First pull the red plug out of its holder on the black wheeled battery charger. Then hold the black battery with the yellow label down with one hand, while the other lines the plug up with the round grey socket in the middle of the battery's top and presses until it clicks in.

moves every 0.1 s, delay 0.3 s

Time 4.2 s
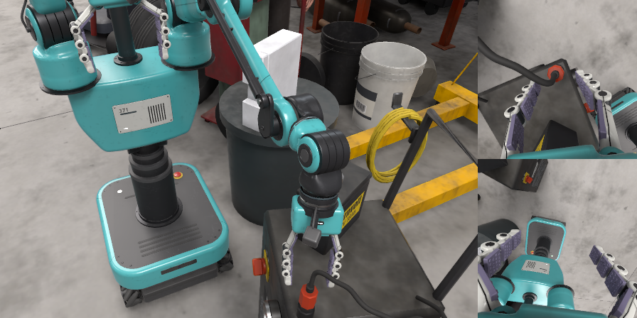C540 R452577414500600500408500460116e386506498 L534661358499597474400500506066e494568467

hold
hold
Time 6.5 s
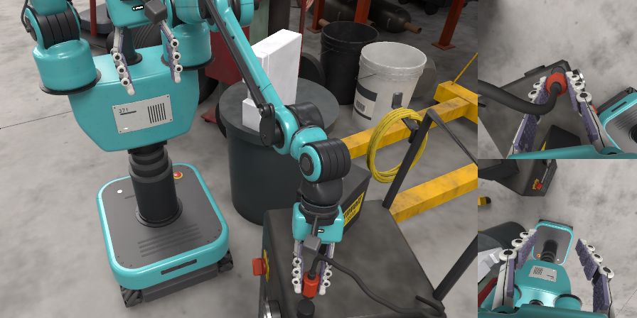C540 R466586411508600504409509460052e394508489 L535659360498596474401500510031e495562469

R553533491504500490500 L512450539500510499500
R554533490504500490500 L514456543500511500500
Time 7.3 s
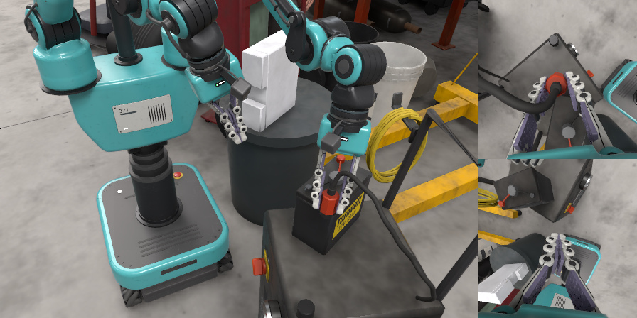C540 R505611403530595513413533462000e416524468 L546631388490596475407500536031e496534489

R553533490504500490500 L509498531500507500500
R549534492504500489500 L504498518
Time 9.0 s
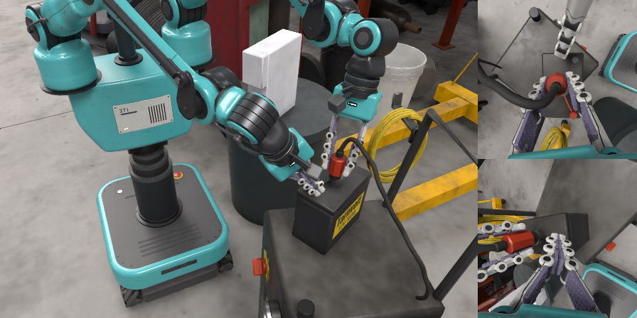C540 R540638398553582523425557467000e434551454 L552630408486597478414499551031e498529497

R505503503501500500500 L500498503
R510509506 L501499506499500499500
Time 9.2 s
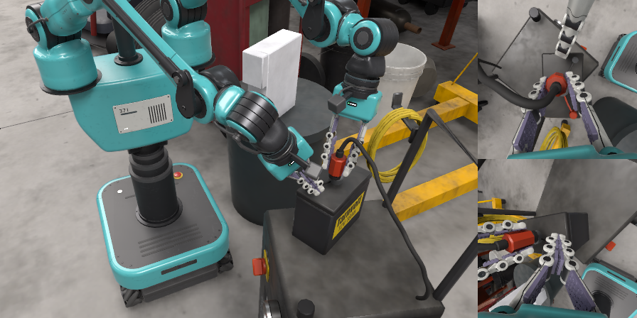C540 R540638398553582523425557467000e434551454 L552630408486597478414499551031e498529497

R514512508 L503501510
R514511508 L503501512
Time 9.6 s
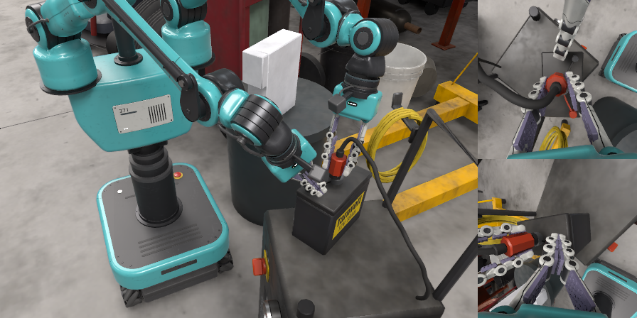C540 R543641400553582523425557467000e436555454 L553631409486597478414499551031e499529498

R504504502 L503501511499500499500
R501504501 L502500509
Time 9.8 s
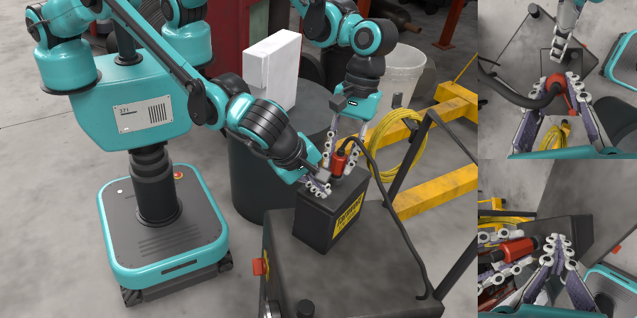C540 R545643401552582523425557467000e437557454 L554632412486597478414500551031e499528499

L501499506
L500498504499500499500
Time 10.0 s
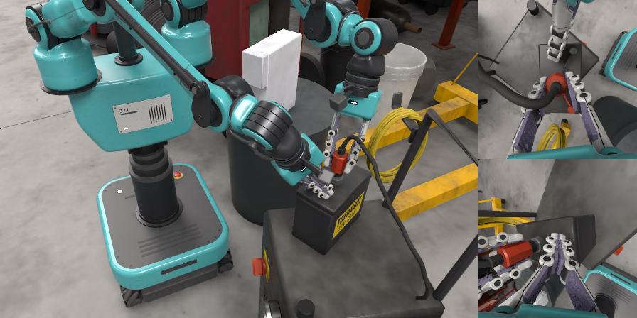C540 R546644401552582523425557467000e438558454 L555633413487597478414500551031e499528500

hold
hold
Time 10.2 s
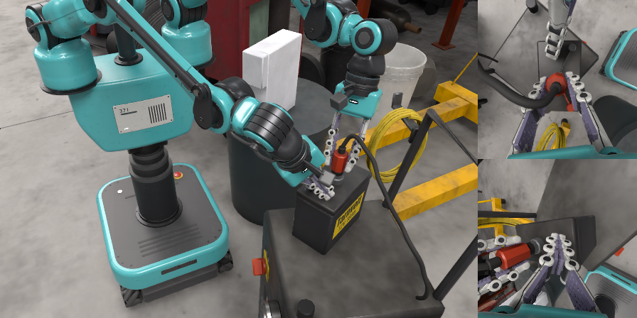C540 R546644401553582523425558467000e438558454 L555633415487597478414500551031e499528500

hold
L499500500
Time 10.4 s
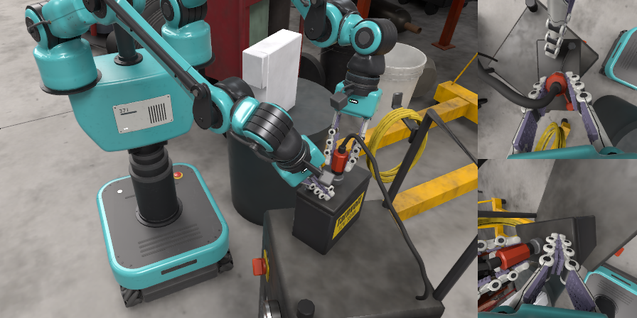C540 R546644401553582523425558467000e438558454 L555633415487597478414500551031e499528500

L498502500
L498504500
L498504500
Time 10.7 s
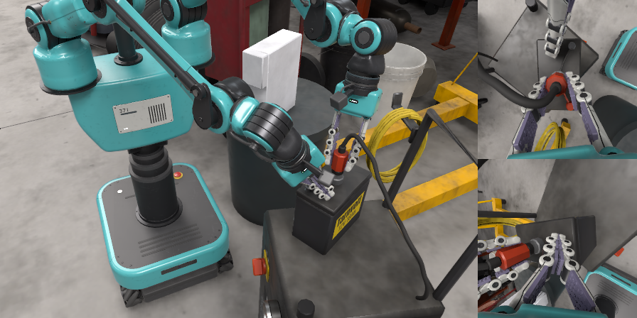C540 R546644401553582523425558467000e438558454 L555633415487597477414500551031e499528500

L499504501
L499506501
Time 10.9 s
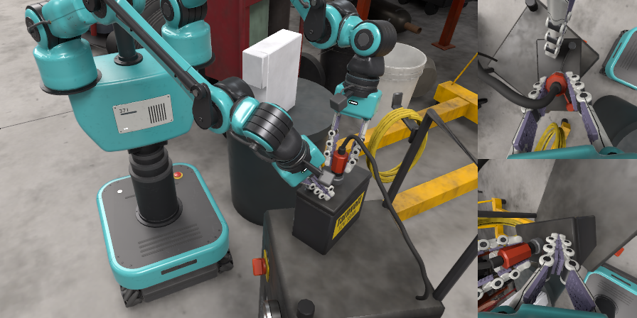C540 R546644401553582523425558467000e438558454 L555634415487597477414500551031e500528500

L499508501
L499510500
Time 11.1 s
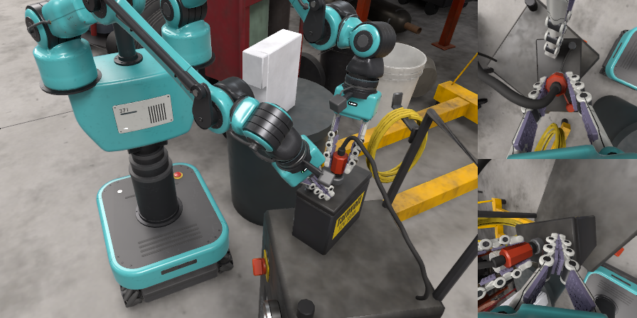C540 R546644401553582523425558467000e438558454 L555635415487597477414501551031e500528500

L499511500
L499511500
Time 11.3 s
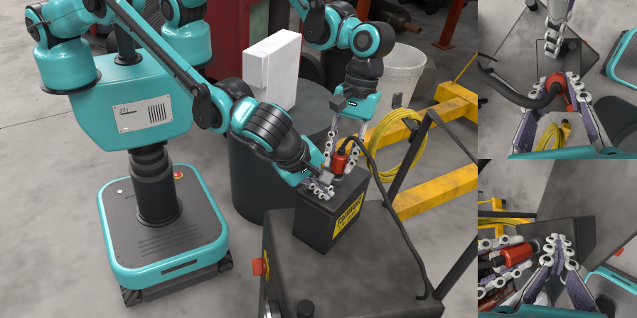C540 R546644401553582523425558467000e438559454 L555635415487596477414501551031e500528500

hold
hold
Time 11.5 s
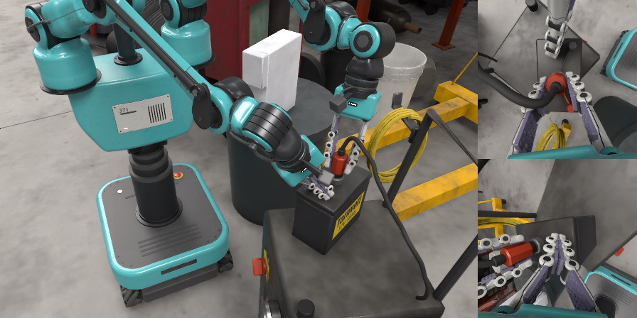C540 R546644401553582523425558467000e438559454 L555635415487596477414501551031e500528499

L499504500
L499498501499500499500
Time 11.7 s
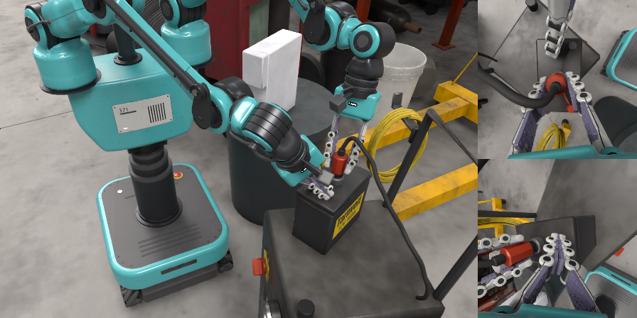C540 R546644401553582523425558467000e438559454 L555635415487596477414501551031e500529499

L499496501
hold
hold
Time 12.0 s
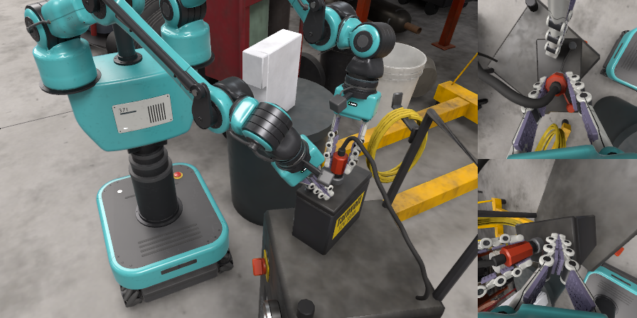C540 R546644401553582523425558467000e438559454 L555635415487596477414501551031e500528499

hold
L499497501
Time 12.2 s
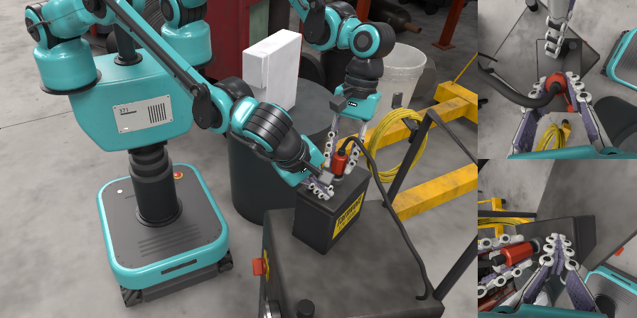C540 R546644401553582523425558468000e438558454 L555635415487596477414501551031e500528500

L499499500499500499511
hold
hold
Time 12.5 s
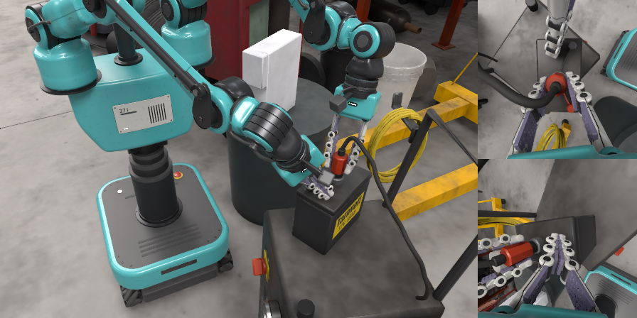C540 R546644401553582523425558468000e438558454 L555635415487596477414501551031e500528500

hold
R499499500 L499499502
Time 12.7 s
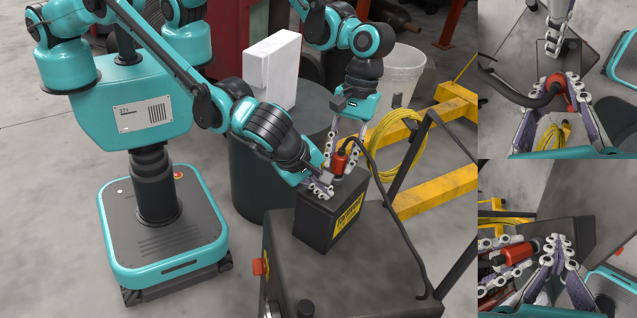C540 R546644401553582523425558467000e438558454 L555635415487596476414501551036e500528500

R496494499 L503499508
R491486496 L508498516
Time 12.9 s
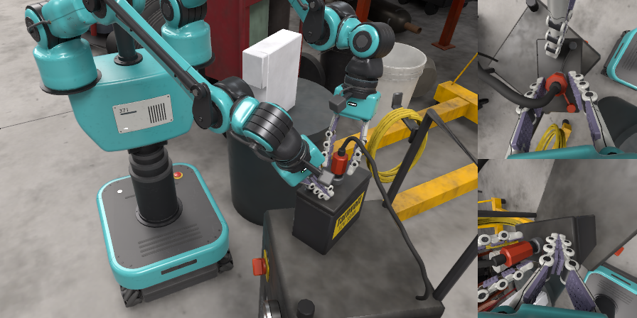C540 R546644401553582523425558467000e438558454 L555635415488596476414502551042e500528500

R477479491 L514496525
R463475485 L517493532500500500540
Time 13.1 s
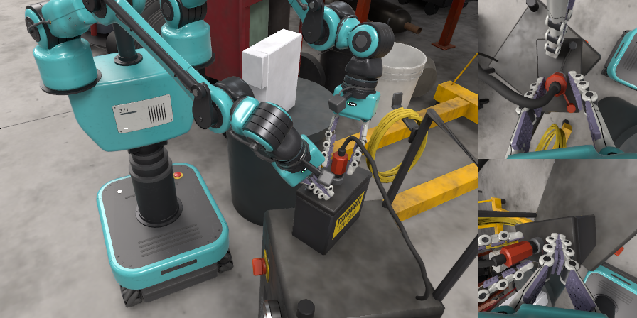C540 R546644401553582523425557467000e438558454 L556635415488596476414502551042e500528500

R451474480 L517482533500500500540
R446474478500500500540 L515469530500500500540
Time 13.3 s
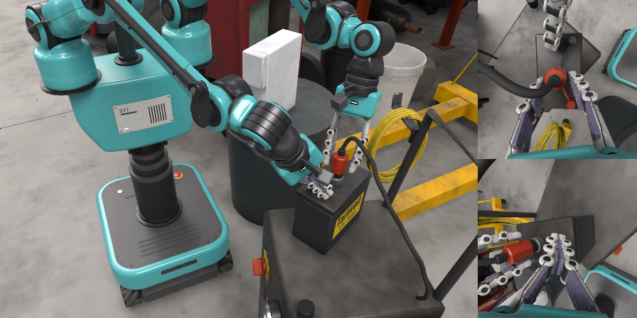C540 R544641400553582523425557467000e436555454 L558635419488596476414502551042e500527502

R446474478500500500540 L513454525500500500540
R449476479500500500540 L510448520500500500540
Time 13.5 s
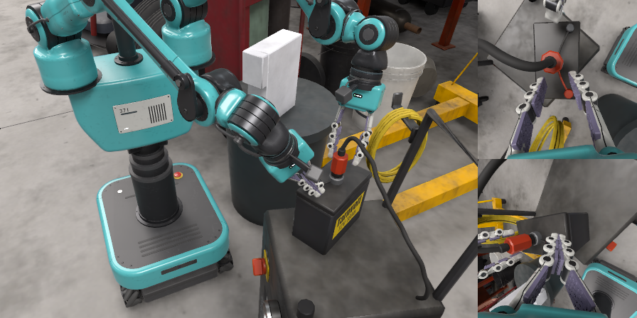C540 R536637397553582523425558467000e432550453 L561633425488596476414502551048e501525505

R459481483500500500540 L507453515501500500527
R470486488500500500540 L504464510
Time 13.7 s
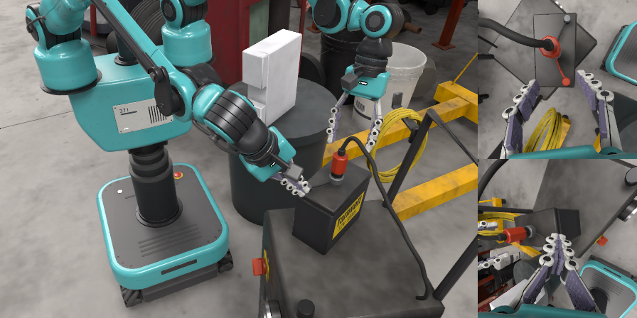C540 R526633393553582523425558468000e427545453 L564626429487596475414502551089e500522509

R483492494500500501540 L502479506
R492495497500500501540 L501490503
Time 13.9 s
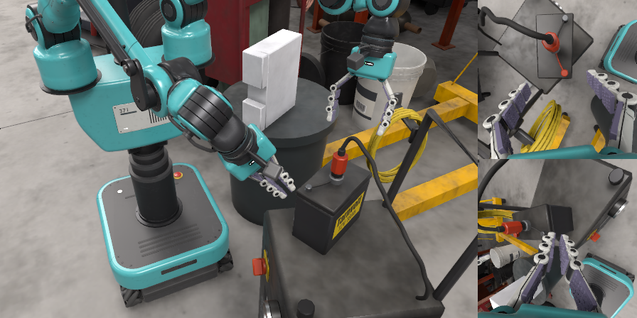C540 R518629389553582523425558468034e422541453 L566618432487596476414502551116e498520512

R497497500500500500540
R499498500500500500532
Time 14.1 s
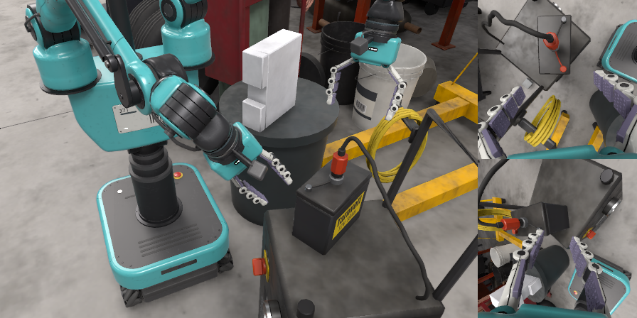C540 R515628388553582523425558468061e421540452 L566613434487596476414501551116e497519513

hold
hold
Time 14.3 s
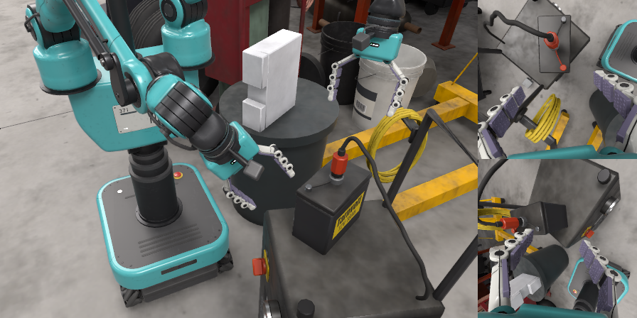C540 R514628388552582523425557468101e420540452 L567613434487596476414501551116e496519514

hold
hold
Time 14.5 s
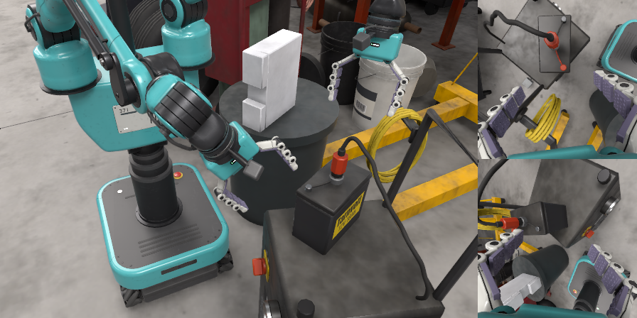C540 R514627387553582523425557468116e420540452 L567613434487596476414501551116e496519514

R499499501 L498498500
hold
hold
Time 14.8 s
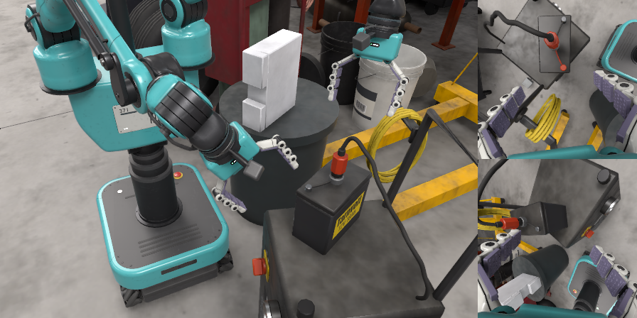C540 R514628387552582523425557468116e420540452 L566613434487596476414501551116e496519514

hold
hold
hold
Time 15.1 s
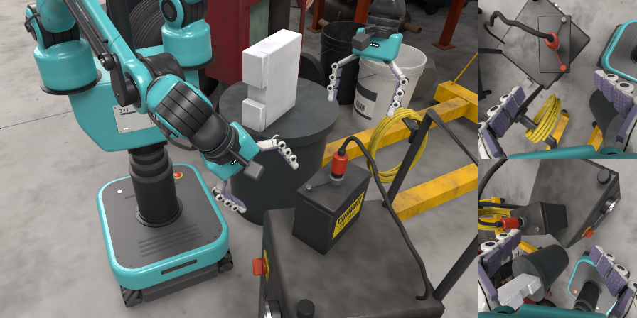C540 R514628388552582523425557468116e420540452 L566613434487596476414501551116e496519514

hold
hold
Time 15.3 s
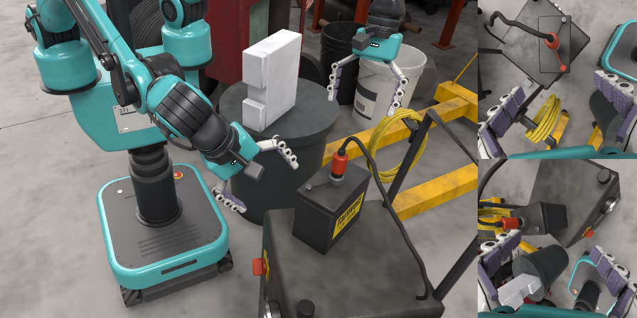C540 R515628388552582523425557468116e420540452 L566613434487596476414501551116e496519514

R499498501
hold
